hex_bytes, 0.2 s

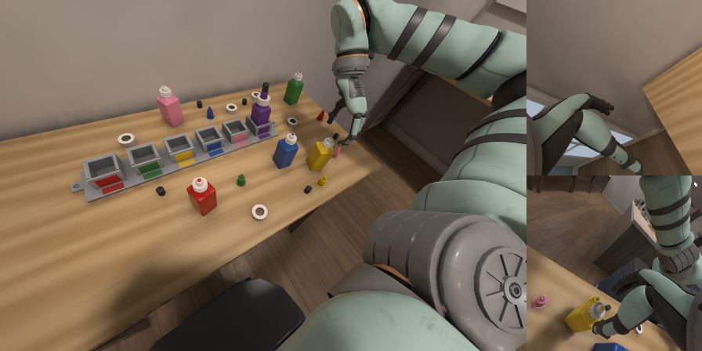R 224 266 324, 0 100 1, 30 1 -95, 56, tips 13 5 105, 18 74 106, 4 74 105. L -488 122 -44, 0 100 0, 77 0 -64, 81, tips 13 10 103, 18 -89 104, 3 -90 105. Base. Camera 406, 14 83 55, 99 -17 0

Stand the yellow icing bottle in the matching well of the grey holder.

7FC81E8048077EA9034CC800800800800800800800800800800800800800800800000800800800800800800800800800800800800
